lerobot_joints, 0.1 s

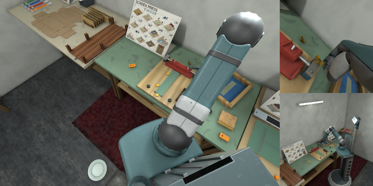R joints 55 41 116 -24 0, 398 -463 49, 10 -14 -98, 56 -81 17, 0, tips 21 44 80, 16 53 126, 6 44 74. Torso joints 695. Base. Camera 3 149 766, 47 -18 -87, -35 -94 0
{"j1.pos": 55.4, "j2.pos": 41.0, "j3.pos": 115.8, "j4.pos": -23.8, "j5.pos": -0.1, "grip.pos": 0, "thumb_x.pos": 20.7, "thumb_y.pos": 44.3, "thumb_z.pos": 80.2, "index_x.pos": 16.3, "index_y.pos": 53.0, "index_z.pos": 126.0, "middle_x.pos": 6.0, "middle_y.pos": 43.8, "middle_z.pos": 74.3, "t1.pos": 694.8, "forward.pos": 0.0, "left.pos": 0.0, "turn_left.pos": 0.0}

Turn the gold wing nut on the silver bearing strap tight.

{"j1.pos": 54.8, "j2.pos": 40.4, "j3.pos": 117.3, "j4.pos": -24.7, "j5.pos": 0.0, "grip.pos": 0, "thumb_x.pos": 20.7, "thumb_y.pos": 44.4, "thumb_z.pos": 80.2, "index_x.pos": 16.8, "index_y.pos": 47.4, "index_z.pos": 124.5, "middle_x.pos": 6.0, "middle_y.pos": 43.1, "middle_z.pos": 74.7, "t1.pos": 694.8, "forward.pos": 0.1, "left.pos": 0.0, "turn_left.pos": 0.0}
